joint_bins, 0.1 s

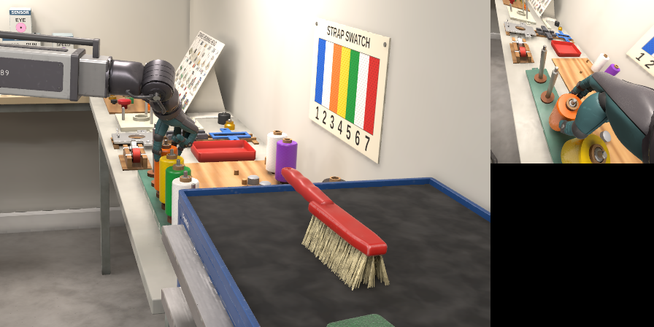R joints 11 87 38 38 -76 -53, 596 19 127, -17 19 -97, 76 65 -1, 46, tips 15 15 122, 24 76 123, 6 75 123, -8 28 65, -17 31 57. Torso joints 607. Base. Camera 332 -1589 589, 26 92 -28, 96 -26 4

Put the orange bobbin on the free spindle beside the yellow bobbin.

128 127 129 128 129 128 84 127 123 129 128 131 128 128 130 128 128 128 128 128 128 128 128 128 128 128
